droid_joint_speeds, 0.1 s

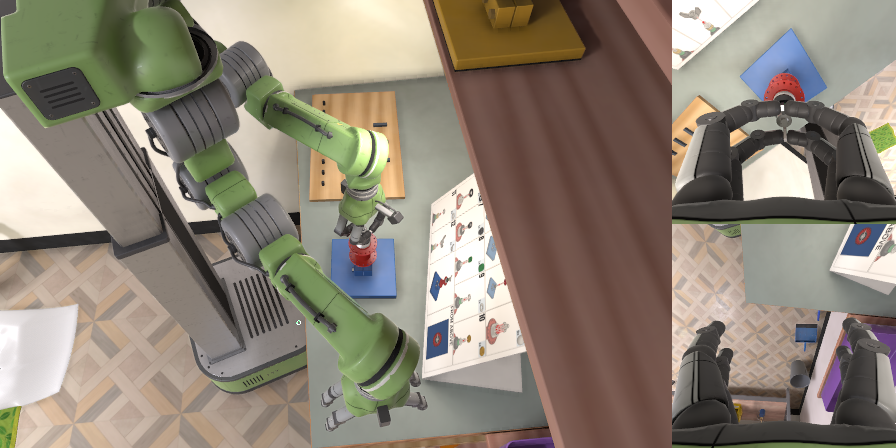R joints 75 -8 93 32 112 157 47, 191 -622 263, 0 0 -100, 98 -18 0, 126, tips 18 -74 147, 18 74 147, -18 74 147, -18 -74 147. L joints -63 20 71 5 39 -118 130, 324 -279 184, 0 0 -100, -89 -46 0, 1, tips 19 7 131, 18 -10 131, -18 -6 131, -18 10 131. Torso joints 774. Base. Camera 110 -768 1062, 16 51 -85, 92 -38 -5

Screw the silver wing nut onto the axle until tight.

[0.01, -0.01, 0.01, 0.00, 0.00, 0.00, -0.01, 0.00, 0.000, 0.000, 0.000, 0.000, 0.000, 0.000, 0.000, 0.000, 0.000, 0.000, 0.000, 0.000, -0.01, -0.10, 0.00, 0.17, 0.05, -0.10, -0.95, 1.00, 0.000, -0.044, -0.041, 0.000, 0.071, -0.062, 0.000, 0.069, -0.061, 0.000, -0.070, -0.062, 0.000, 0.000, 0.000, 0.00]
